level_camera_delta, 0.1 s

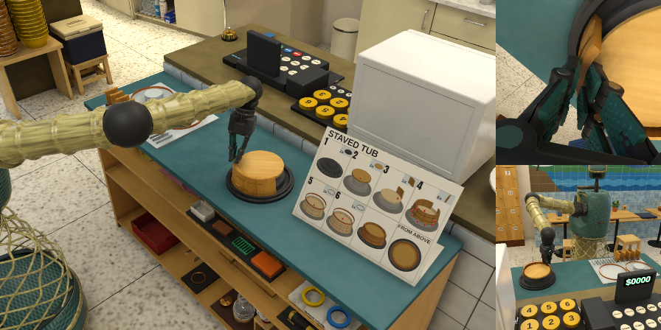R -42 952 1246, -20 94 -26, 95 12 -28, 10. Camera 1052, 0 62 78, 100 0 0

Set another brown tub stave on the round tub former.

R500502500500500500515
